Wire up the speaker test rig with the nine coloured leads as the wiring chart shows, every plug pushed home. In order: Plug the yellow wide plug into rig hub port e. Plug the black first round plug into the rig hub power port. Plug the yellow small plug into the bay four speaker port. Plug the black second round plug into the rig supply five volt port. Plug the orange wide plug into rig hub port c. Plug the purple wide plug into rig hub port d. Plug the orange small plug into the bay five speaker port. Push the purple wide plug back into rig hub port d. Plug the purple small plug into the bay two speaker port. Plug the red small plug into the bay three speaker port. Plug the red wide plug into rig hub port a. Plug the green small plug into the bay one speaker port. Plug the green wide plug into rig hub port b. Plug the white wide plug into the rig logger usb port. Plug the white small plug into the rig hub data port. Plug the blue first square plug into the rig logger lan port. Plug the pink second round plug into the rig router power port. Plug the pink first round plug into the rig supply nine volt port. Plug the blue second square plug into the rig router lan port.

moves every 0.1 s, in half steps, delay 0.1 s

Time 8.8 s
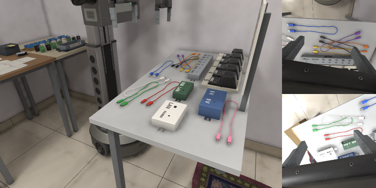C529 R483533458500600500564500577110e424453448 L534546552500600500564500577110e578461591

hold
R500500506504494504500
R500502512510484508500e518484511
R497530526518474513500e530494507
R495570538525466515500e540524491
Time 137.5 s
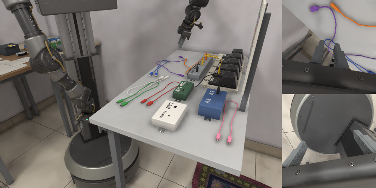C529 R418687478495598520406489533110e395564446 L560581551479590539482535408024e569481569

L505496528511556520500e515502463
Re500500502 L509498526511554520500e515494459
L513498524511556518500e516494457
L515500523511556518500e513500458
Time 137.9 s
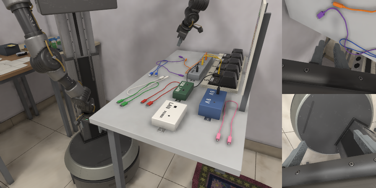C529 R418687478495598520406489533110e395564446 L562581556484584552445536425024e572481562

L517504521511556520500e511504458
L521508519511554520500e512504454
L525510515511554520500e509508458
L530510511511556518500
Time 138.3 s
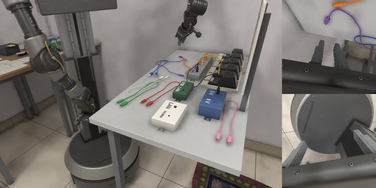C529 R418687478495598520406489533110e395564446 L565582561495578562417531455024e574482553

L532514509511556518500
L534516505511556520500
L538520501511554520500
L540526497509554520500
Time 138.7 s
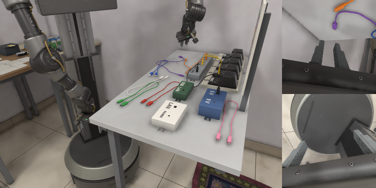C529 R418687478495598520406489533110e395564446 L572585562509573567402520491024e575485546

L542532494509556520500
L544538490509556518500
L542546488509552516500
L536554487509544516500e495542480
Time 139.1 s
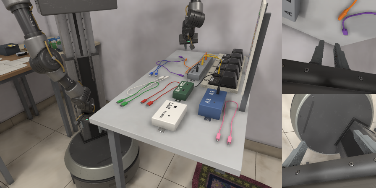C529 R418687478495598520406489533110e395564446 L580592561525571566404506529024e575490540

L524554489506528510500e492544492
L514548493
L506530496
hold
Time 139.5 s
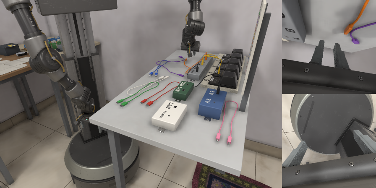C529 R418687478495598520406489533110e395564446 L585601559531570564410499544024e574497538

hold
hold
hold
L482502497502500498492
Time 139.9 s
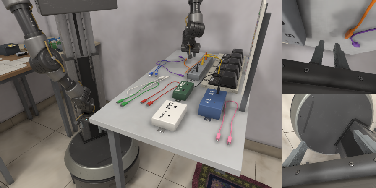C529 R418687478495598520406489533110e395564446 L585602559531570564410500544024e574498537

L462504497506500496500
L448506494510500494500
L448510494510500494500
L466520495508500496500
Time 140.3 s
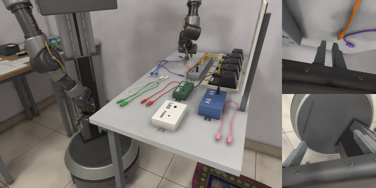C529 R418687478495598520406489533110e395564446 L578603558533567567410500544016e572504530

L484528499
L496522502
hold
hold
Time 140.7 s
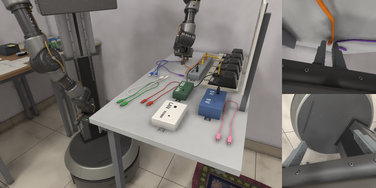C529 R418687478495598520406489533110e395564446 L575607558534565568410500544016e571508527

L500498498500500500485
hold
hold
hold
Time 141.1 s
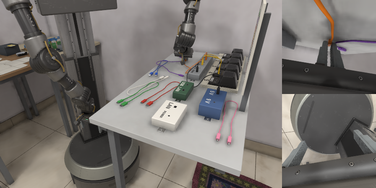C529 R418687478495598520406489533110e395564446 L575607558534565568410500544008e571508527

hold
hold
L500470500
L500438500496500502500
L498410494488500506500
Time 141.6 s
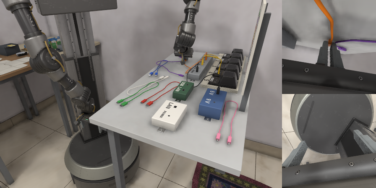C529 R418687478495598520406489533110e395564446 L575606558534565568410500544007e571507527

L497398486480500511500e523394581
L493398468471500517500e515386595
L490408452465500521500e502394608
L487420427457502522500e488418616
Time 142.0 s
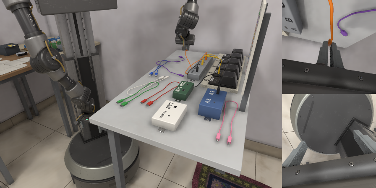C529 R418687478495598520406489533110e395564446 L574585553528577557411500545007e575483547

L485430407453502524500e480444607
L484444391451502526500e477474587
L486452381453502526500e480490563
L488460376453502526500
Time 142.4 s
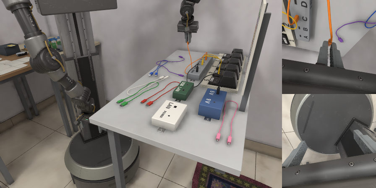C529 R418687478495598520406489533110e395565446 L571572535515594529411499546007e571476565

L491466372453502526500
L493474370453502526500
L495480368453502524500
L499488368453502524500
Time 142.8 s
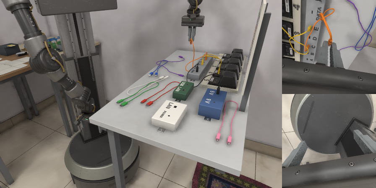C529 R418687478495598520406489533110e395565446 L570566511498600500412499547007e570475566

L503494366453502524500
L513506370453502526500
L520520375453500524500
L532540389455500522500
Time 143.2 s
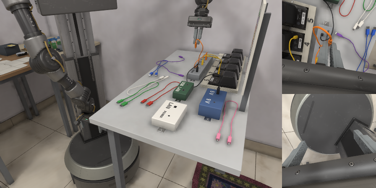C529 R418687478495598520406489533110e395565446 L571566485482594470413498549007e573475560

L539556403459500521500
L549572422465500517500
L552582436472500513500
L552586452482500507500
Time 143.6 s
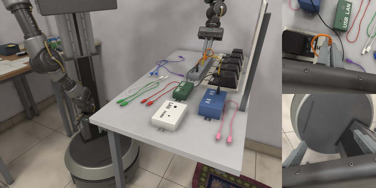C529 R418687478495598520406489533110e395565446 L579577467470580449413499549007e576483546

L547582464490500504500
L539570473
L529556483
L516534491
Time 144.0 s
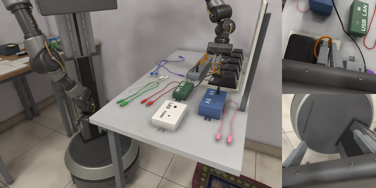C529 R418687478495598520406489533110e395565446 L588592461467576444413499550007e575494533

L506514496
hold
hold
L500502500
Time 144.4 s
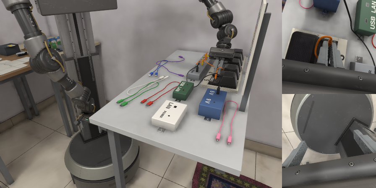C529 R418687478495598520406489533110e395565446 L589595460468576443413500550007e575496532

L500506500500500498500
L498508500502502498500
L498510500
L500512500
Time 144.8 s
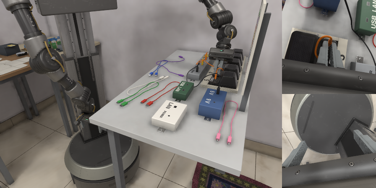C529 R418687478495598520406489533110e395565446 L589596460468576444413500550007e575496531

L500514500
L500512500
L500510500
L500512500
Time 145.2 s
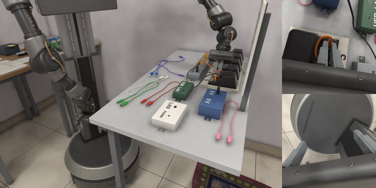C529 R418687478495598520406489533110e395565446 L589599460467576444414500550007e574499530

L500514500
L500518500
L500522500
L500524500
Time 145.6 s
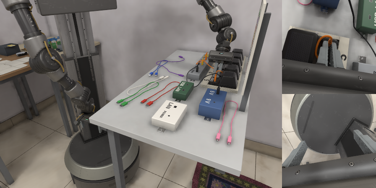C529 R418687478495598520406489533110e395565446 L589600460467576443414500550007e574500529

L500526500
L500526500
L502504498500500500500
L502504500504500500500
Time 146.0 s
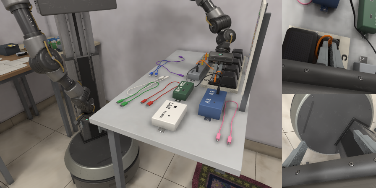C529 R417687478496598520406489533110e395565446 L589600460467575443414501550007e573501529

hold
hold
hold
hold
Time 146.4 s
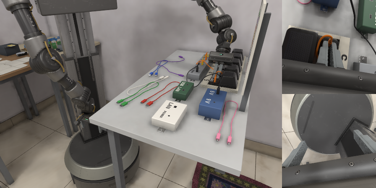C529 R418687478495598520406489533110e395565446 L589600460467576444414500551007e573501529

L500504500
L500504500502498498500
hold
L500502500
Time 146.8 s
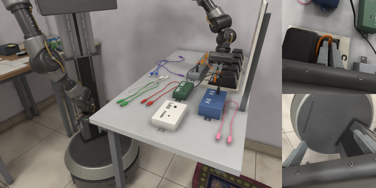C529 R418687478495598520406489533110e395565446 L589600460468576444413500550007e574500529

hold
hold
L500502500500500500510
L500502500500500500506
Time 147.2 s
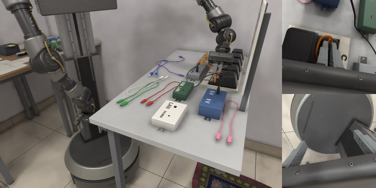C529 R418687478495598520406489533110e395565446 L589600460468576444413500550007e574500530

hold
hold
L504486502
L508458512
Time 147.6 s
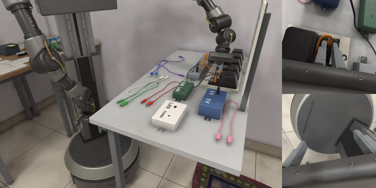C529 R418687478495598520406489533110e395565446 L589601460468576444413500550013e574500530

L513428524504498498500
L517406539512496498500
L514402553520490499500
L512404566528486499500e504428566
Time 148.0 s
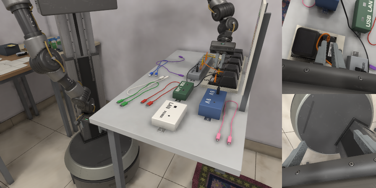C529 R418687478495598520406489533110e395565446 L592584467471580448412498547013e576486539

L505418584534484497515
L500434600540482497500
L492452614542480497500
L486468620542480497500
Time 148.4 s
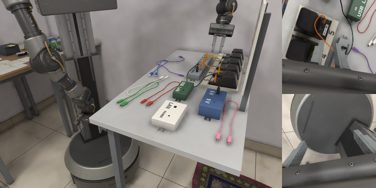C529 R418687478495598520406489533110e395565446 L592570485478591465406490534028e574476554

L480480625542480497500
L478490625540480497500
L476496625540482497500
L474502625540482497500
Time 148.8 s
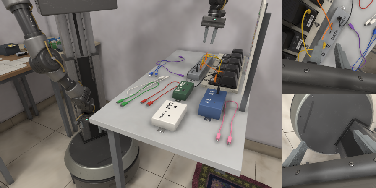C529 R418687478495598520406489533110e395565446 L588568509483598488403485517028e571476566

L471506627540482497500
L472510625538482497500
L474510607532484497500
L481508575524488499500
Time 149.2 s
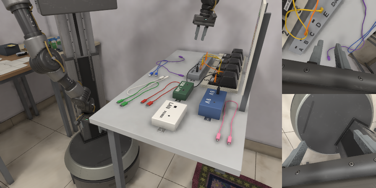C529 R418687478495598520406489533110e395565446 L583569530485599507401484504028e568477573

L488506548516492499500
L491506534512494500500
L491506534512494498500
L491506534512496498500
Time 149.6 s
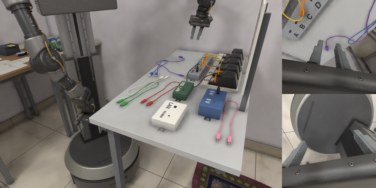C529 R418687478495598520406489533110e395565446 L580570540485597518401485496028e566478576

L491504534510496498500e498498506
Re500500500 L489508542512494500500e498490504
L484514559520490499500e500490504
L477520585528486499500e500492504
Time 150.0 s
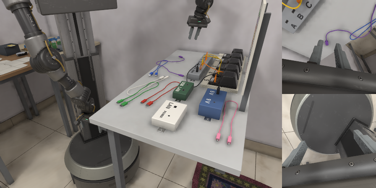C529 R418687478495598520406489533110e395564447 L579572546485596523401486492028e565478577

L472528605538482497500e502498498
L468542613542478496500
L472558599542478496500
L475576585544478496500e518556449
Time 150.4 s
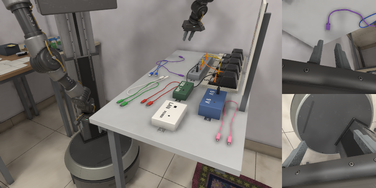C529 R418687478495598520406489533110e395564447 L573578566482588544403492477028e566478577

L484586559536482497500e518576441
L489592534526488497500
L496580514514494499500
L498566504
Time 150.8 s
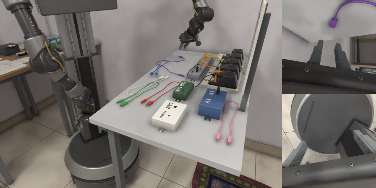C529 R418687478495598520406489533110e395564446 L570597576477576560406500465028e570495563

L498540502
L498518500
hold
hold
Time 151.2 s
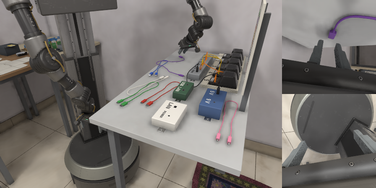C529 R418687478495598520406489533110e395564446 L570602577477576561406500465028e569498561

hold
L500502500
L498514498500498500500
L496526498498498500500
L496532498498496500500
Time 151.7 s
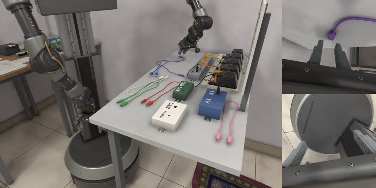C529 R418687478495598520406489533110e395564446 L570605576477576560407500464028e569500560

L498528500
L498518500
hold
hold
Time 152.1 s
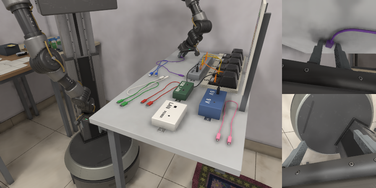C529 R418687478495598520406489533110e395564446 L570609576476577560407500463028e569503558

L500500500500500498472
hold
hold
hold
hold
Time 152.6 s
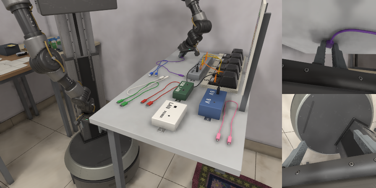C529 R418687478495598520406489533110e395564446 L569609576477577560407500463015e569503558

hold
L500470498492496498500
L502440492480492493500
L505420476467486485500
L508418456455482478500
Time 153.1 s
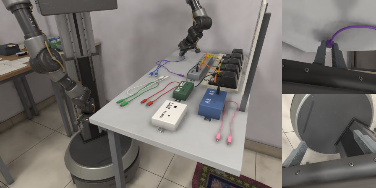C529 R418687478495598520406489533110e395564446 L570604576477580555408500461015e569496564

L514426430451480476500
L521436409449480474500
L526452395449486468500
L526466397449490464500e466448553
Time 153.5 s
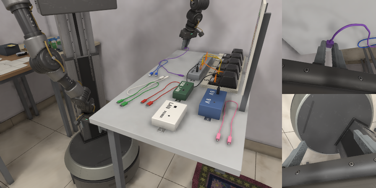C529 R418687478495598520406489533110e395564446 L573588561489597521414501448015e563472582

L521478405451492460500
L521486415454492456500
L523492425456490456500
L525496427456486456500
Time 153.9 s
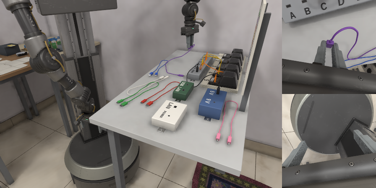C529 R418687478495598520406489533110e395564446 L578584543516598491418508443015e558467589

L526500435457480460500
L526506441457474462500
L530512451457470466500
L533516459457468466500
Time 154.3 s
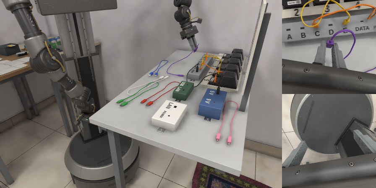C529 R418687478495598520406489533110e395564446 L583585531543585469430510429015e560473586

L539522465459468469500
L541528473465472473500
L537534479475480481500
L531534485486488488500
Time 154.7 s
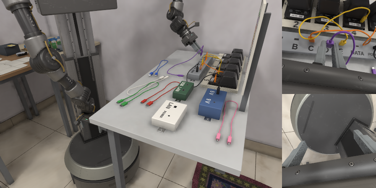C529 R418687478495598520406489533110e395564446 L591589525564566461447501415015e566489575

L518522491494494494500
L508508496
hold
hold
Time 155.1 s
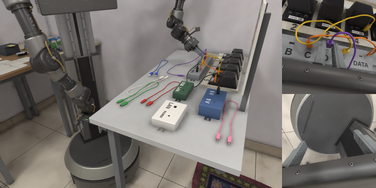C529 R418687478495598520406489533110e395564446 L594593523568562460450500413015e566493572

hold
L498504500
L496506502
L496510502
